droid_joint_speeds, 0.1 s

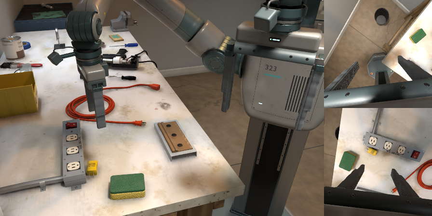R joints -17 130 12 107 -55 72 -122, 497 -469 1071, -2 0 -100, -59 -81 1, 87. L joints 127 11 -93 85 -54 97 -104, 522 -23 1223, 0 0 -100, 0 -100 0, 128. Torso joints 648. Camera 1028 24 1510, -76 -40 -51, -47 88 1

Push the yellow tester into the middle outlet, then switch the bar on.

[-0.61, 0.17, 0.06, -0.17, -0.02, -0.49, 0.58, 0.32, 0.00, 0.00, 0.00, 0.00, 0.00, 0.00, 0.00, 0.00, 0.000]
